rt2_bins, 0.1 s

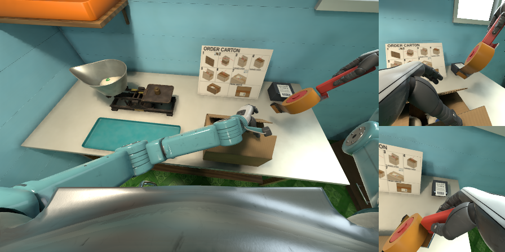R 475 -523 364, -7 42 -90, 79 -53 -31, 16, tips 16 31 124, 21 62 125, 4 62 125. L 381 -267 237, 1 -71 -70, -99 10 -12, 90, tips 15 6 125, 21 -99 126, 4 -100 126. Base. Head 0 58. Camera 105 0 661, 52 0 -85, 0 -100 0

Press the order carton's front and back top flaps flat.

0 121 129 136 133 143 115 251 128 128 128 128 128 128 128 128 128 127 122 116 128 128 127 16 128 128 128 128 129 128 128 128 128 128 128 128 128 128
